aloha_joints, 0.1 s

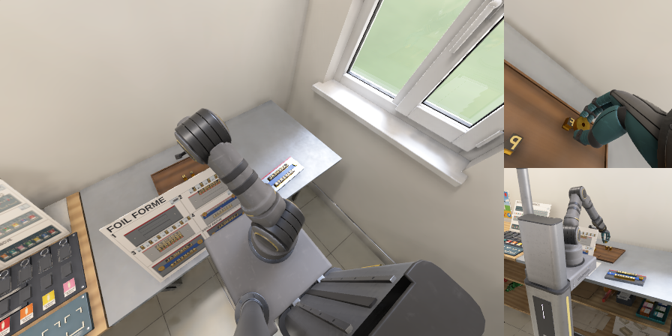R joints -20 43 -16 102 -55 4 78, 571 41 84, -1 1 -100, 97 -22 -1, 20, tips 13 22 105, 20 54 106, 6 55 105. Torso joints 587. Base. Head -34 58. Camera -3 120 766, 44 -30 -84, -57 -82 0
[-0.351, 0.743, -0.272, 1.783, -0.958, 0.078, 1.369, 0.25, 0.013, 0.022, 0.105, 0.020, 0.054, 0.106, 0.006, 0.055, 0.105, 0.587, 0.000, 0.000, 0.000, -0.602, 1.005]

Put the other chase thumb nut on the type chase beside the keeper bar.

[-0.358, 0.744, -0.352, 1.751, -0.802, 0.328, 1.564, 0.07, 0.014, 0.032, 0.102, 0.019, 0.050, 0.104, 0.005, 0.050, 0.103, 0.587, 0.000, 0.000, 0.000, -0.601, 1.004]
